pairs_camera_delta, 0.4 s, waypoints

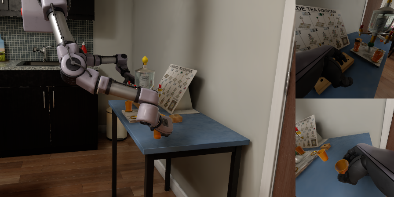R 48 136 1229, -25 46 85, 96 -3 29, 37, tips 15 20 124, 23 73 125, 5 71 125, -11 40 66, -27 38 59. L -120 -57 1815, -16 89 -42, -97 -8 21, 52, tips 15 -13 124, 23 -80 125, 5 -80 125, -11 -40 66, -27 -38 59. Base. Camera 440, 3 -98 -21

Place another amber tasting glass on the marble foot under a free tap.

R: position x=+1 y=-10 z=-1 rotation rx=-0.3 ry=-0.1 rz=+0.2 grip=-16 thumb thumb_x=+1 thumb_y=+13 thumb_z=-2 index index_x=+0 index_y=-6 index_z=-1 middle middle_x=+0 middle_y=-6 middle_z=-1 ring ring_x=+0 ring_y=+0 ring_z=-5 little little_x=+0 little_y=+0 little_z=-3 | L: rotation rx=-0.8 ry=-0.1 rz=+0.1 grip=-1 thumb thumb_x=+0 thumb_y=-1 thumb_z=+0 index index_x=+0 index_y=+0 index_z=+0 middle middle_x=+0 middle_y=+0 middle_z=+0 ring ring_x=+0 ring_y=-1 ring_z=-1 little little_x=+0 little_y=+0 little_z=+0 | base forward=+0 left=-1 turn_left=+0.0
